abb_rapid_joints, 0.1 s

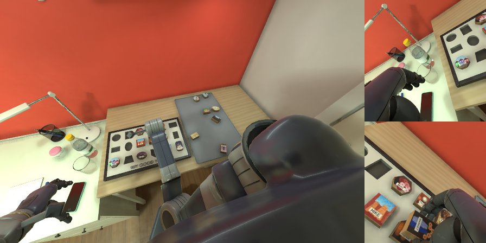R joints -75 37 77 96 -36 -67 1, 504 -81 70, -1 3 -100, 99 -15 -2, 33, tips 15 21 124, 24 70 125, 7 70 125, -10 43 56, -22 42 51. L joints 107 62 -99 141 45 -75 33, 330 273 186, 0 -1 -100, -100 0 0, 96, tips 15 12 123, 21 -106 124, 4 -106 125, -13 -107 122, -28 -104 102. Torso joints 639. Base. Head -31 52. Camera 97 -36 673, 53 -31 -79, -51 -86 0
T_ROB_R: MoveAbsJ [-75.1,37.1,76.9,96.1,-35.8,-66.8,1.0], vmax, fine, tool0;
T_ROB_R: g_MoveTo 33.5;
T_ROB_R: Set_thumb [15.3,21.5,124.1];
T_ROB_R: Set_index [23.5,69.8,125.3];
T_ROB_R: Set_middle [6.5,70.1,124.8];
T_ROB_R: Set_ring [-10.1,43.4,55.6];
T_ROB_R: Set_little [-22.1,42.0,51.1];
T_ROB_L: MoveAbsJ [106.5,62.2,-98.9,141.1,45.5,-74.5,33.2], vmax, fine, tool0;
T_ROB_L: g_MoveTo 96.0;
T_ROB_L: Set_thumb [15.0,12.0,123.1];
T_ROB_L: Set_index [21.1,-105.7,124.2];
T_ROB_L: Set_middle [4.0,-106.2,125.3];
T_ROB_L: Set_ring [-12.5,-106.9,121.5];
T_ROB_L: Set_little [-28.2,-104.4,102.2];
Set_torso [639.0];
Set_base [0.0,0.0,0.0];
Set_head [-30.6,51.9];

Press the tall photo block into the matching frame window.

T_ROB_R: MoveAbsJ [-63.8,38.9,69.7,89.3,-21.4,-69.4,-21.8], vmax, fine, tool0;
T_ROB_R: g_MoveTo 18.5;
T_ROB_R: Set_thumb [19.6,63.2,106.9];
T_ROB_R: Set_index [21.0,47.3,118.1];
T_ROB_R: Set_middle [5.5,49.4,115.9];
T_ROB_R: Set_ring [-10.3,43.7,55.3];
T_ROB_R: Set_little [-21.3,41.2,50.8];
T_ROB_L: MoveAbsJ [106.4,62.2,-98.6,141.2,45.8,-74.7,33.2], vmax, fine, tool0;
Set_torso [638.2];
